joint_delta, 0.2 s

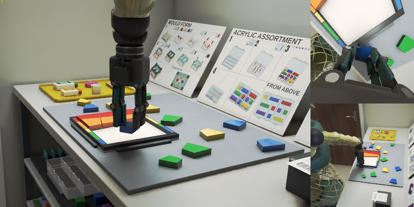R joints 150 38 27 131 -62 -54 32, 548 -217 946, 0 -1 -100, 44 -90 1, 36. Torso joints 559. Base. Camera -28 -915 1236, 66 70 -27, 73 -68 3

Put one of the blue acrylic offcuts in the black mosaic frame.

R507448495501537538681491 B500500500
